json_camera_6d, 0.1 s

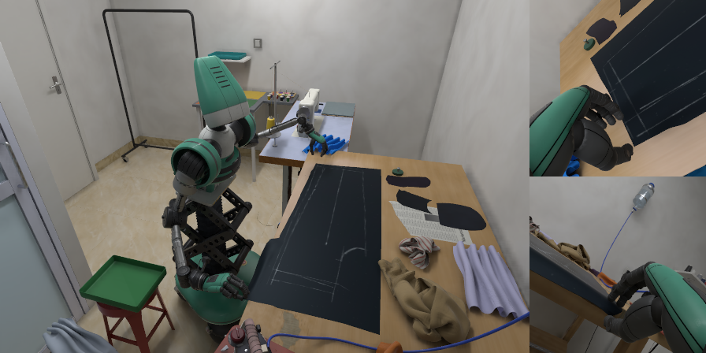R -76 413 1137, 78 63 5, 53 -62 -58, 19, tips 16 28 125, 24 62 126, 6 62 126, -10 40 66, -21 39 60. L 308 -133 1907, 0 86 51, -95 -16 28, 37, tips 15 -21 124, 21 -73 125, 4 -73 125, -13 -74 122, -28 -76 109. Base. Camera 1731, -1 -86 -51
{"right": {"position": [-0.076, 0.413, 1.137], "rotation": [0.332, -0.477, 0.814, 0.534, -0.616, -0.579], "gripper": 0.019, "thumb": [0.016, 0.028, 0.125], "index": [0.024, 0.062, 0.126], "middle": [0.006, 0.062, 0.126], "ring": [-0.010, 0.040, 0.066], "little": [-0.021, 0.039, 0.060]}, "left": {"position": [0.308, -0.133, 1.907], "rotation": [-0.318, 0.483, -0.816, -0.948, -0.159, 0.275], "gripper": 0.037, "thumb": [0.015, -0.021, 0.124], "index": [0.021, -0.073, 0.125], "middle": [0.004, -0.073, 0.125], "ring": [-0.013, -0.074, 0.122], "little": [-0.028, -0.076, 0.109]}, "base": [0.000, 0.000, 0.000]}

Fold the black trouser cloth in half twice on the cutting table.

{"right": {"position": [-0.076, 0.411, 1.135], "rotation": [0.332, -0.478, 0.814, 0.533, -0.617, -0.579], "gripper": 0.010, "thumb": [0.015, 0.033, 0.125], "index": [0.023, 0.056, 0.126], "middle": [0.006, 0.056, 0.126], "ring": [-0.010, 0.040, 0.066], "little": [-0.021, 0.039, 0.060]}, "left": {"position": [0.308, -0.133, 1.907], "rotation": [-0.318, 0.482, -0.816, -0.948, -0.159, 0.275], "gripper": 0.037, "thumb": [0.015, -0.020, 0.124], "index": [0.021, -0.072, 0.126], "middle": [0.004, -0.073, 0.125], "ring": [-0.013, -0.073, 0.121], "little": [-0.028, -0.077, 0.109]}, "base": [0.000, 0.000, 0.000]}
